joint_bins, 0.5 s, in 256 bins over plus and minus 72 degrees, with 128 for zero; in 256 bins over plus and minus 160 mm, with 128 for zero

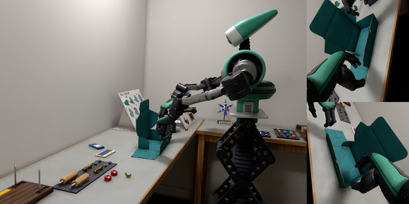R joints 56 44 -75 116 44 -59 33, 426 -32 945, -1 0 -100, 77 64 -1, 42, tips 15 18 124, 24 75 125, 6 75 125, -10 40 66, -22 39 60. L joints 27 80 -55 123 58 -35 -2, 385 243 905, 10 10 -99, -67 74 1, 42, tips 15 -18 124, 24 -75 125, 6 -75 125, -10 -40 66, -21 -39 59. Torso joints 354. Base. Camera 128 1681 1292, 22 -97 -14, -97 -23 5

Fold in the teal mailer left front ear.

128 128 128 128 128 128 128 113 128 128 128 128 128 128 128 128 128 128 128 128 128 128 128 122 141 124 127 138 151 110 113 128 128 128 128 128 128 128 128 128 128 128 128 128 128 128 128 128 128 128
